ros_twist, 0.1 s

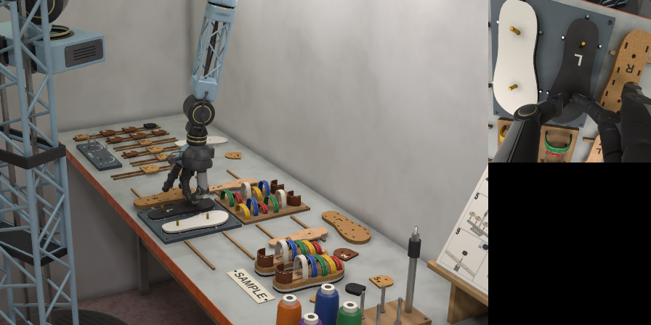R 304 -323 50, -6 5 -100, 28 96 3, 0, tips 0 -11 175, 30 104 173, 0 12 177, -30 104 173. Base. Camera -1354 -1748 1020, 75 56 -36, 60 -80 1

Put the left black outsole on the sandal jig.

twist: {linear: {x: 0.000, y: 0.000, z: 0.000}, angular: {x: 0.00, y: 0.00, z: 0.00}}
gripper: {position: 0.000}
thumb: {thumb_x: 0.000, thumb_y: 0.000, thumb_z: 0.000}
index: {index_x: 0.000, index_y: 0.000, index_z: 0.000}
middle: {middle_x: 0.000, middle_y: 0.000, middle_z: 0.000}
ring: {ring_x: 0.000, ring_y: 0.000, ring_z: 0.000}
cmd_vel: {linear: {x: 0.000, y: 0.000}, angular: {z: 0.00}}
